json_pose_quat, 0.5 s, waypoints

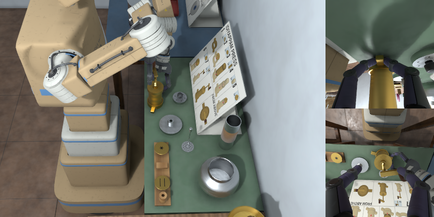R 283 -23 217, 0 0 -100, 0 100 0, 78, tips 0 -48 146, 0 47 146. L 320 43 15, -14 -50 -86, 96 -28 0, 13, tips 0 16 145, 0 -14 145. Base. Camera 278 -942 1219, 4 59 -80, 100 -3 3
{"right": {"position": [0.283, -0.023, 0.217], "rotation": [0.000, -0.001, -1.000, 0.001], "gripper": 0.078, "thumb": [0.000, -0.048, 0.146], "index": [0.000, 0.047, 0.146]}, "left": {"position": [0.320, 0.043, 0.015], "rotation": [0.161, 0.770, 0.579, -0.214], "gripper": 0.013, "thumb": [0.000, 0.016, 0.145], "index": [0.000, -0.014, 0.145]}, "base": [0.000, 0.000, 0.000]}

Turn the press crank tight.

{"right": {"position": [0.348, -0.040, 0.216], "rotation": [-0.003, -0.003, -1.000, -0.004]}, "left": {"position": [0.320, 0.044, 0.015], "rotation": [0.160, 0.770, 0.579, -0.213], "gripper": 0.000, "thumb": [0.000, 0.006, 0.141], "index": [0.000, 0.002, 0.139]}, "base": [0.001, 0.000, 0.000]}
